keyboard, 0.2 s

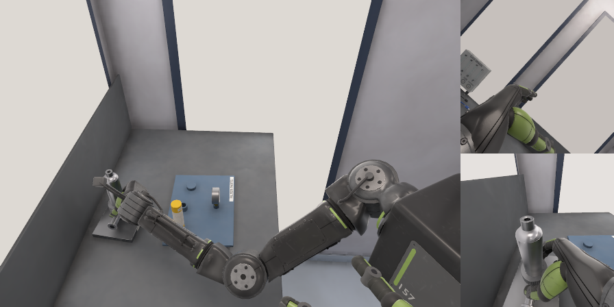R -322 778 683, -60 78 18, 28 -1 96, 60, tips 15 8 124, 24 84 126, 6 83 126, -10 42 56, -22 42 51. L 101 347 190, -59 2 81, 79 23 57, 96, tips 15 12 123, 21 -106 124, 4 -106 125, -13 -107 122, -28 -104 102. Base. Camera 851, 0 65 76, 100 0 0

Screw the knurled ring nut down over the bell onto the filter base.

R> w1 q17 x1
